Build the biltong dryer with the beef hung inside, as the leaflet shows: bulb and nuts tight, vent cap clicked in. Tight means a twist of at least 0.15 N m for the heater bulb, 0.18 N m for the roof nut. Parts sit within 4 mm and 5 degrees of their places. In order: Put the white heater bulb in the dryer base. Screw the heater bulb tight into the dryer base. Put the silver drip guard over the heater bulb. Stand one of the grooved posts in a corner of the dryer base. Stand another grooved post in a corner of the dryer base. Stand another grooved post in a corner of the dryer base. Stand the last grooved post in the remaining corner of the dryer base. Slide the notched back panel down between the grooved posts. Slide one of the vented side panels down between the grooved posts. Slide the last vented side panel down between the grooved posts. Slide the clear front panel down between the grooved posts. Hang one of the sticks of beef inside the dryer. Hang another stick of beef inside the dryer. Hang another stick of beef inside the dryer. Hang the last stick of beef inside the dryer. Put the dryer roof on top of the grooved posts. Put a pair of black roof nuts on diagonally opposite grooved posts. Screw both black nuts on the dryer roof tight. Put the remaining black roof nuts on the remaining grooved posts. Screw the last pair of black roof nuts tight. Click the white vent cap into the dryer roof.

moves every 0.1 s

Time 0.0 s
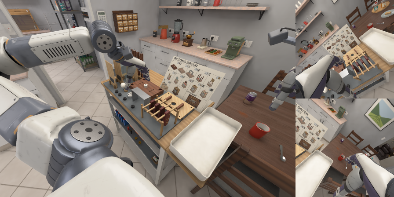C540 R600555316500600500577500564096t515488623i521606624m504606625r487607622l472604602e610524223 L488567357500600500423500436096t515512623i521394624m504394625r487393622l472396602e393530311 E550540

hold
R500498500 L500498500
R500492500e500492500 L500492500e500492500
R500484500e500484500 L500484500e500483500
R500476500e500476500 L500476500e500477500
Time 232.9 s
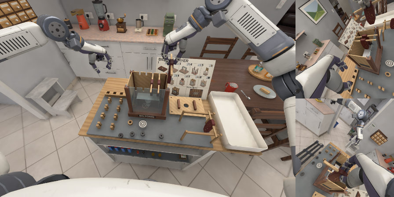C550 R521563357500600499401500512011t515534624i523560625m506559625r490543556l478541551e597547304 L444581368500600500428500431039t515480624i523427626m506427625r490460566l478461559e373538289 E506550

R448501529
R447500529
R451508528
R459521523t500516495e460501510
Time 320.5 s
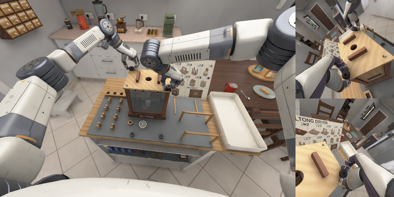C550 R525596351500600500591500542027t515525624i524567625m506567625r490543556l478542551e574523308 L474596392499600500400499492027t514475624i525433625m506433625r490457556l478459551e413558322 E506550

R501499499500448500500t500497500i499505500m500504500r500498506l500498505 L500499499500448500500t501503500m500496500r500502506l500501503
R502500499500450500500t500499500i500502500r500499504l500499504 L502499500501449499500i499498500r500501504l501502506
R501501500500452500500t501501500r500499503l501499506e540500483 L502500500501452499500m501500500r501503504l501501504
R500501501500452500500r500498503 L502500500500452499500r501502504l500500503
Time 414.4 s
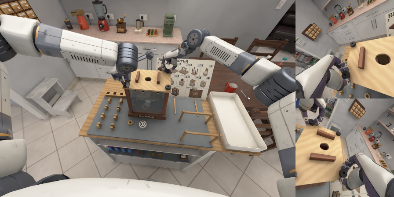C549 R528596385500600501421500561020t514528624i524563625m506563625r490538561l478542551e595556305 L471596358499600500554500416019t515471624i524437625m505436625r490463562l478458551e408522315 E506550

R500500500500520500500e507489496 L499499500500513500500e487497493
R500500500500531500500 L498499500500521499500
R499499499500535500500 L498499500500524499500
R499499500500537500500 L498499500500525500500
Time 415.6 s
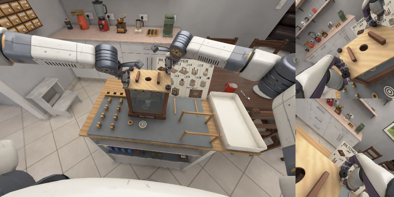C549 R528596385500600500505500600020t511529624i524563625m507564625r490538561l478542551e591547307 L471596357499600500495500400019t519470624i524437625m505436625r490463562l478458551e393525306 E506550

hold
hold
R500500500500502500500 L499499500500502500500
R500500500500512500500e492493503 L499499500500507500500
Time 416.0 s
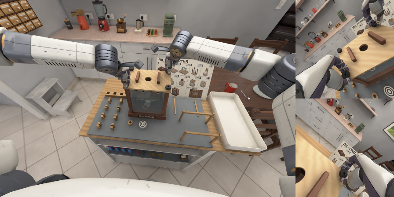C549 R528596385500600500505500600020t511529624i524563625m507564625r490538561l478542551e591547307 L471596357499600500494500400019t519470624i524436625m505436625r490463562l478458551e393525306 E506550

R500500500500522500500 L499499500500512500500
R500499500500529500500 L499499500500515499500
R500499500500530500500 L499499501500516499500
R500500500500530500500 L499499501500517500500
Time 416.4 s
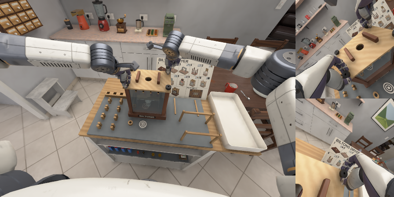C549 R529596385500600500537500593019t510529623i524562625m507564625r490538561l478542551e585545309 L471596357500600499478499403019t519470624i524436625m505437625r490463562l478458551e390526304 E506550

R500500500500529499500 L500499500501516500500
R501499499500519499500 L500499500501511500500
R501499499 L501499500
R502499499500502500500 L502499500500502500500
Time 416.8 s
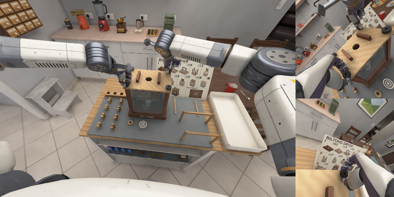C550 R529596385500600501560499580019t507529623i524562625m507565625r490538561l478542551e579545311 L471596357500600500464500407019t518470624i525435625m505438625r490463562l478458551e388528302 E506550

L502499500
hold
hold
L501499500500507500500e497499497
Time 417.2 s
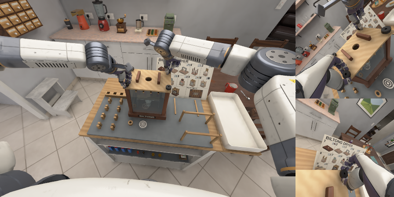C550 R529596385500600501560499580019t507529623i524562625m507565625r490538561l478542551e578545312 L471596357500600500463500407019t518470624i524435625m505438625r490463562l478458551e388528302 E506550

L501499500500520500500
L501499500500531500500
L501499500500535499500
L501499500500529499500e494507497
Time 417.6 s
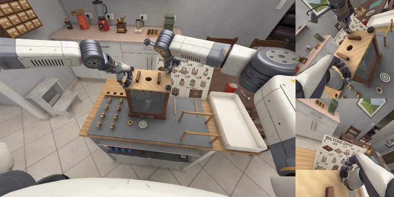C550 R529596385500600501560499580019t507529623i524562625m507565625r490538561l478542551e578545312 L471596358499600500435499424018t519470624i524435625m505439625r490463562l478458551e384530300 E506550

L502499499501517499500
hold
L502499498500502500500
hold
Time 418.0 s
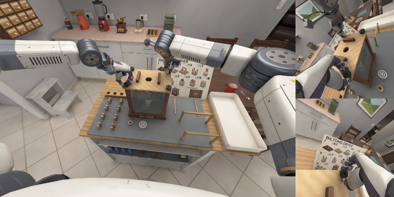C550 R529596385500600501560499580019t507529623i524562625m507565625r490538561l478542551e579545311 L470596358500600500425500434018t516470624i524434625m505440624r490463562l478458551e383531299 E506550

hold
L502499498500502500500
L502500498500510500500
L502500498500519500500
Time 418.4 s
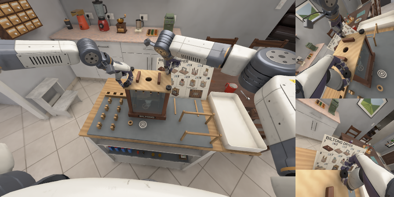C550 R529596385500600501560499580019t507529623i524561625m507565625r490538561l478542551e579545311 L470596358500600500423500437017t515470624i524434625m505440624r490463562l478458551e383532299 E506550

L502499498500525501500
L503499497500525500500r500502503
L503500496500517500500t501483494m500503498
Lm500501499r500502503
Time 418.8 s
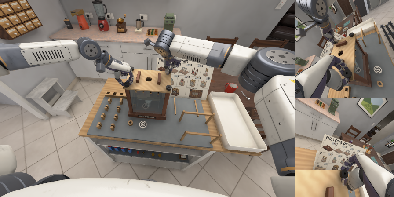C550 R529596385500600501560499580019t507529623i524561624m507565625r490538561l478542551e579545311 L470596358501600500408501461014t512467623i524433626m505443623r490465564l478458551e383536301 E506550

Lt502484495r500502503
Lt502484495i499513496m500499500
hold
L503500496499507501500
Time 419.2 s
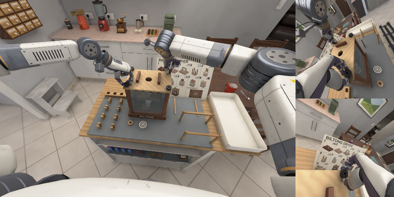C550 R529596385500600501560499580019t507529623i524561624m507565625r490538561l478542551e579545311 L470596358501600501407501462015t513467624i524433626m505442623r490467567l478458551e383537301 E506550

L503500496499518501500
L503500496499521501500e507506508
R501500500 L502500496499515500500r500501500
hold
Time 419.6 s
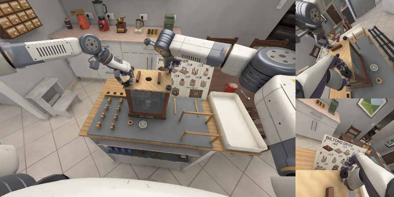C550 R529596385500600501560499580019t507529623i524561624m507564625r490538561l478542551e579545311 L470596358501600500402501481015t514468624i525433626m505443622r490467567l478458551e385538303 E506550

Lt500484495
Lm500498501
Rt508513497i499495498m500494497r500499501 Lt500488496i499511497m500499500
R501500499500500500500t503504499i500498499m500498499 L502500495499500501500t502497499i500504499
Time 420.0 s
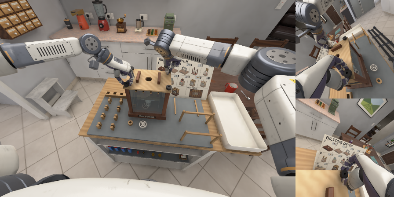C550 R529596385500600501560499580019t506528623i524560624m507564624r490537562l478542551e578545311 L470596358501600500402501482014t512467623i525433626m505442623r490468567l478458551e385538303 E506550

R501500499500499500500t500499500i500501500m500501500r500501500 L502500495499498502500t502503500i500499500
R501500499500497500500t501497500i500504500m500503500r500501499 L502500495499496502500t502504500i500496500m500497500
R501500499500493500500t501496500i500506500m500505500e506497498 L502500496499492501500t502505500i500494500m500495500
R500500499500483500500t506495501i500508501m500506501r500501501l500498504 L501500497499480501500t503508501i499495500m501489502r500496500l500502504
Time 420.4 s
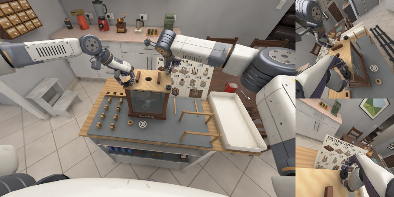C550 R529596386500600500554499584027t507524623i524565624m507568625r490538561l478542551e579545311 L471596358500600499403499474025t513473624i525428626m505438623r490467567l478458551e385537303 E506550

R500499499500474500500t507497501m499504501r500501503l500499503 L500501498500468501500t503507501i499500500m501488502r500495500l501503505
R500500499500468500500t506499501l501498506 L500500498501461501500i499502500m502489502r500496498l500502504
R501500499500468500500t504500500i500502500r500501503 L501500498501461500500t501501500m501497501r500497499
R501500500500467501500r500501501l500500503e524503490 L501500499500461500500t500499500r500497499l500500502e504488500
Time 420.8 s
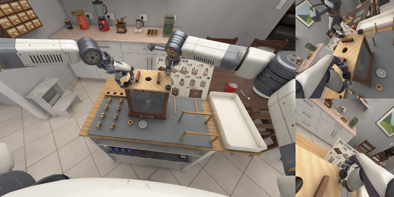C549 R528596386501600500516499599033t514522624i524570625m506571625r490539565l479539557e588546308 L471596357499600499428499431035t515478624i524429626m507427625r490462565l478461555e384530300 E506550

R500500500499465501500r500501501l500500502 L501501500500458500500m500502500r500498500e507497506
R500500501500463500500l500500502 L500500501500454501500r500499501
R500500501500459500500 L500500501501449501500m500501500r500499501l500500502
R501500501500456500500r500501501 L501500500501445501500e534485524
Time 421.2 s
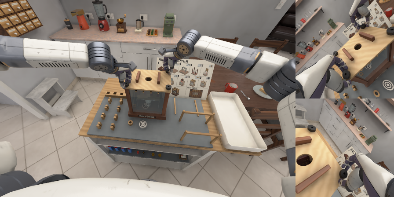C549 R528596385501600500465500594034t515522624i524571625m506571625r490540566l479539559e596548305 L471596357499600499482499402033t515477624i524429626m507429625r490460566l479461558e389528304 E506550

R501500500500453501500 L502500500501442501500l500500502
R501500500500452501500 L502500500500442501500e550488529
R501500501500451501500 L501501500500441501500
R499501501500451500500 L500501500500441501500e552495524
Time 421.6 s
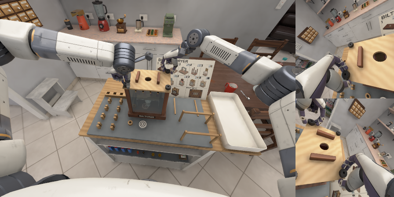C549 R529596386500600500417500555034t515522624i524571625m506571625r491540566l479539559e594554305 L471596357500600500555500417033t515477624i524429626m507429625r490460566l479461559e405524314 E506550

R498501500500463500500 L499501500499455501500
R498500499500480500500 L499500499499476501500
R500499499500494500500 L499500498499493501500
hold
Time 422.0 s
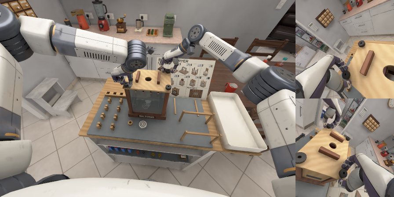C550 R528596385500600500405500532034t515522624i524571625m506571625r491540566l479539559e588556308 L471596357499600500578500437033t515477624i524429626m507429625r490460566l479461559e415524318 E506550

hold
hold
R500501501
R501501501 L500502501
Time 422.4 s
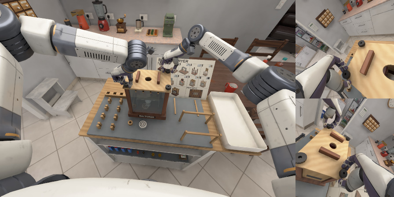C550 R528596385500600500405500532034t515522624i524571625m506571625r491540566l479539559e588557308 L471596357499600499578500437033t515477624i524429626m507429625r490460566l479461559e415524318 E506550

R501501501 L501502501
hold
hold
hold
L499499501t500495500i500506500m500505500
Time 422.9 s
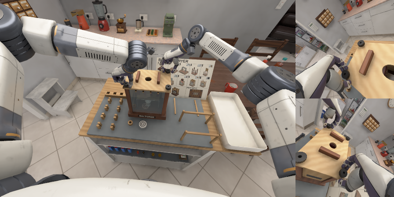C549 R529596386500600500405500532034t515522624i524571625m506571625r491540566l479539559e588557308 L471596357499600499578500437033t515477624i524429626m507429625r490460566l479461559e416524318 E506550

L498498501
Lt500495500i500506500m500505500
Lt500495500i500505500m500505500
L499500500t499500500m500505500
Lt500489497i499506498m500504498r500500499l500500499
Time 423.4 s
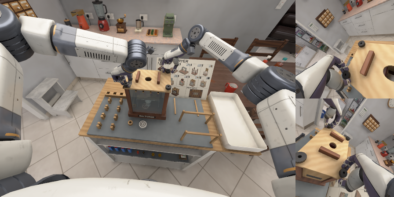C549 R529596386500600500405500532034t515522624i524571625m506571625r491540566l479539559e588557308 L471596358499600499578500437023t515473625i524436626m507435626r490460566l479461559e415524318 E506550

Lt502478493i498510496m499508496r500500497l500500497
Lt502473490i498511496m499510495l501500497
Lt502475491r500500497
Lt502474491i498513496m500511496r500500497l501499498
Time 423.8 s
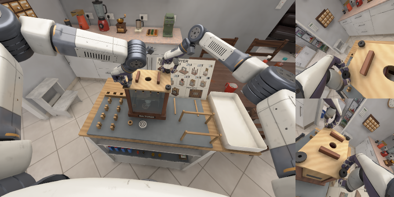C549 R529596386500600500405500532034t515522624i524571625m506571625r491540566l479539559e588557308 L471596358499600499578500437019t516471624i524437625m506436625r490460563l479461556e415524318 E506550

Ll500500498
Lr500504500
Lr500503501
Lr500503502
Lr500502502
Lr500502502
Lr500502502
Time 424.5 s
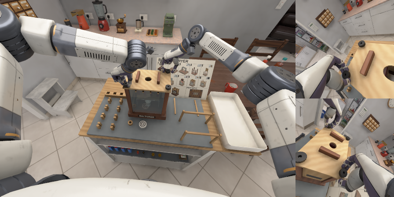C549 R529596386500600500405500532034t515522624i524571625m506571625r491540566l479539559e588557308 L471596358499600499578500437019t516471624i525437625m506436625r491465565l479461554e415524318 E506550

hold
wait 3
L500500500500511500500
L500500500500521500500
L499499500500528500500
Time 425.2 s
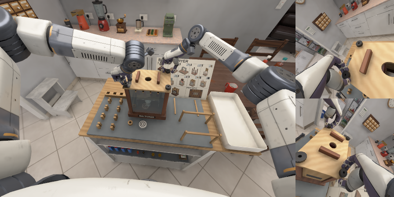C549 R529596386500600500405500532034t515522624i524571625m506571625r491540566l479539559e588557308 L471596358499600499569500428019t517471624i524437625m506436625r491466565l479461554e412524317 E506550

L499499500500528500500e477498489
L500500500500519499500
L500500500
hold
